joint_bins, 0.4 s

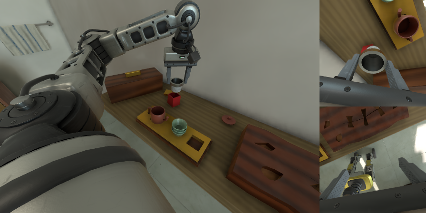R joints -12 139 47 97 143 -104 41, 328 -236 378, 0 0 -100, 0 -100 0, 110. L joints 95 67 -76 108 -90 108 -88, 415 342 176, 8 10 -99, -79 61 0, 58. Torso joints 481. Base. Head 50 41. Camera 94 65 402, 48 58 -66, 77 -64 0

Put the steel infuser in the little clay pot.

128 128 128 128 128 128 128 255 120 175 137 199 146 122 155 108 128 128 128 128 128 128
